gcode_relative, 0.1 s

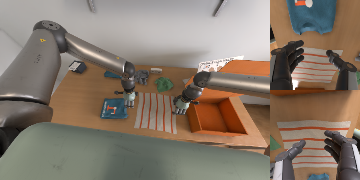R 406 -258 934, -1 0 -100, -100 -5 1, 50, tips 0 -34 145, 23 33 147, 0 33 147, -23 33 147. L 410 81 953, 0 0 -100, 100 1 0, 59, tips 0 40 145, 23 -37 147, 0 -38 147, -23 -37 147. Base. Head 7 57. Camera 125 8 1564, 53 7 -84, 13 -99 0

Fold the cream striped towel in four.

T1 G91 G1 X-1.1 Y5.4 Z0.2 A0.0 B0.0 C0.0 S49.7
T2 G91 G1 X0.0 Y0.0 Z0.0 A0.0 B0.0 C0.0 S59.8
M100 (base) 1.0 -7.0 0.2
